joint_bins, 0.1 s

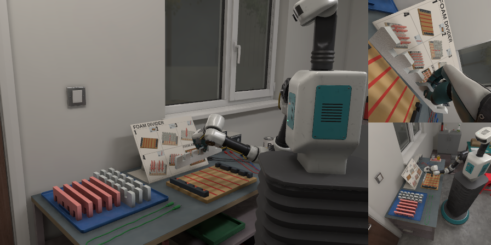R joints 0 24 117 -25 -93 26, 373 -461 154, -17 -49 -86, 81 -57 17, 9, tips 15 35 124, 21 60 125, 4 59 124, -10 40 67, -21 39 59. Torso joints 408. Base. Camera 295 967 568, 12 -97 -19, -99 -12 1

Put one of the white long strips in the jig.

128 128 128 128 128 128 0 128 128 128 128 128 128 128 128 128 128 128 128 128 128 128 128 128 128 128
